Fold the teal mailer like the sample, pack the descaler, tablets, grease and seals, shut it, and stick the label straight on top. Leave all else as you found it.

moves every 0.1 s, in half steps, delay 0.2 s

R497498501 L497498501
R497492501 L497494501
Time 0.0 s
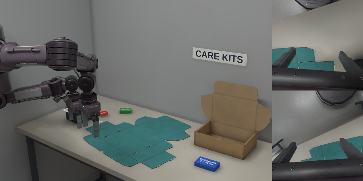C519 R447661583500600500450500587110e439562516 L416687660500600500450500587110e326645651

R497480501e501482503 L497480501e504482500
R496464500e501466503 L498464499e504464500
R496498500e502496505 L496498500e503492499
Re501520503 Le504520500
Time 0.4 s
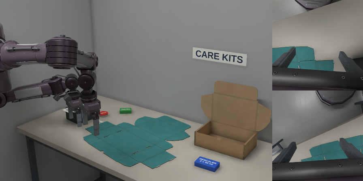C519 R447658583500600500450500587110e439561516 L416684661500600500450500587110e326644651

L497508501
hold
hold
hold
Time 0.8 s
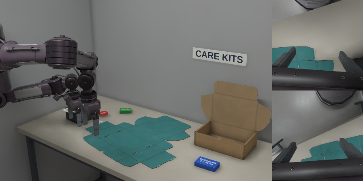C519 R447659583500600500450500587110e439561516 L416685661500600500450500587110e327644651

R497492501e503494503 L496494500e504494501
R497480501e503480503 L497480501e504480501
R497464501e501466503 L497464501e504466500
R498452499e499458502 L497454501e506460500
R496450499e500458500 L498450499e506460500
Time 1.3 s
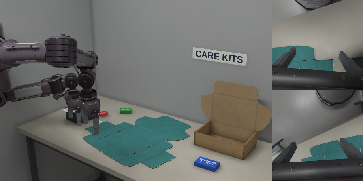C519 R447657583500600500450500587110e439559516 L416683661500600500450500587110e326642651

R496456500e501460503 L498454499e506460500
R497464501e502464505 L496464500e503460499
R497480501e504472508 L497480501e503466499
R497494501 Le503484497
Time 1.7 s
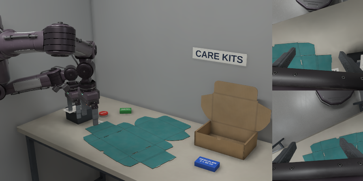C519 R447646583500600500450500587110e439549515 L416673660500600500450500587110e327633651

hold
hold
hold
L496498500
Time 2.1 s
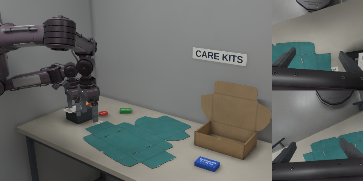C519 R447644583500600500450500587110e439546516 L416671661500600500450500587110e327629651

B502497501
B508490505
B516481510
B524472514
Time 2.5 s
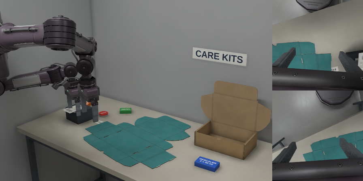C519 R448644583500600500450500586110e440546516 L416670660500600500450500587110e327629651

B530465517
B536459520
B539455522
B540453523
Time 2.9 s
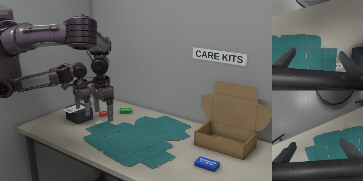C519 R465644583500600500446500584110e457546516 L430671659500600500446500584110e339629645

B540454523
B539456523
B536459521
B531464518
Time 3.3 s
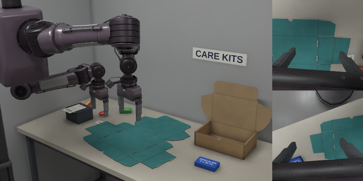C519 R492644584500600500440500580110e488546516 L451671657500600500440500580110e361629637

B525471514
B518479510
B510488506
hold
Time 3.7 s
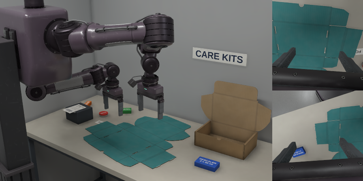C519 R511645586499600500436500577110e512546518 L467671657499600500436500577110e378629632

hold
hold
hold
hold
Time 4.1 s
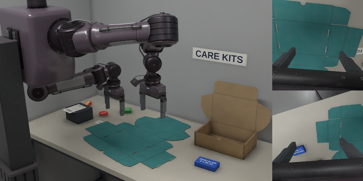C519 R512644586500600500435500576110e517546519 L467670657500600500435500576110e381629631

hold
hold
hold
hold
